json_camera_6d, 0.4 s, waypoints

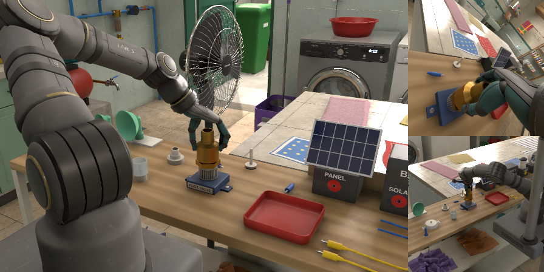R 9 23 944, 1 92 39, 100 -4 7, 47, tips 13 10 105, 18 69 105, 3 69 105. Base. Camera 494, -2 -92 -39
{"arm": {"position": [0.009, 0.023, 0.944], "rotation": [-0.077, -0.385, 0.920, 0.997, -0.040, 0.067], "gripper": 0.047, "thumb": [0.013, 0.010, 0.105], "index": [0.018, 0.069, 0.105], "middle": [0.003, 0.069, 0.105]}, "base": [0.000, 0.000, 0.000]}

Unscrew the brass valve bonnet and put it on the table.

{"arm": {"position": [0.009, 0.024, 0.943], "rotation": [-0.798, -0.223, 0.560, 0.603, -0.313, 0.734], "gripper": 0.032, "thumb": [0.016, 0.049, 0.091], "index": [0.017, 0.042, 0.098], "middle": [0.004, 0.055, 0.101]}, "base": [0.000, 0.000, 0.000]}
